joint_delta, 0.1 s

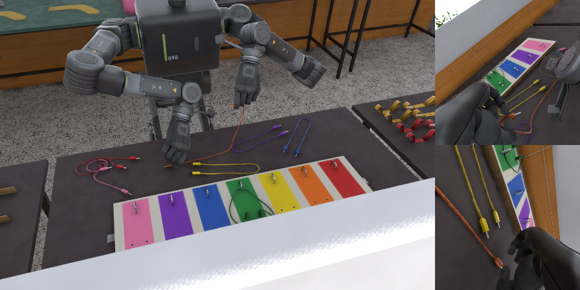R joints 106 20 -115 116 51 -100 87, 465 -129 22, 2 -55 -84, 100 3 0, 12, tips 17 28 106, 17 67 107, 7 44 74, -10 41 66, -22 39 59. L joints 68 39 -39 132 62 -99 55, 420 102 159, -5 -17 -98, -94 34 -1, 1, tips 18 -34 107, 19 -55 108, 7 -45 63, -10 -43 55, -22 -42 50. Torso joints 193. Base. Camera 1253 -177 748, -74 19 -65, 26 96 -1

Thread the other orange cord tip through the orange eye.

R479493490485485501513498t500501500i500498500m499500500r500499500l501500500 L500500500500500500500499t500494497i501506496m500500500r500500500l500500500 B500500500
